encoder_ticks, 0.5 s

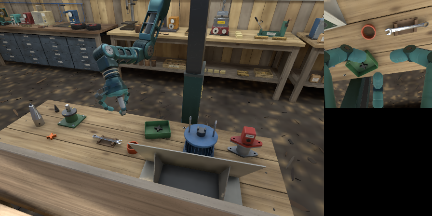R joints -74 33 75 35 -88 122, 157 506 239, 0 0 -100, 74 -68 0, 43, tips 0 -30 136, 26 15 136, -26 15 136. Torso joints 834. Base. Camera -198 1081 692, 22 -80 -56, -97 -26 -1
1204,2426,2899,2448,1048,3435,43,0,-30,136,26,15,136,-26,15,136,834,0,0,2048

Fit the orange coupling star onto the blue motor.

1203,2426,2899,2448,1048,3436,43,0,-30,137,26,15,137,-26,15,137,834,160,3,2071
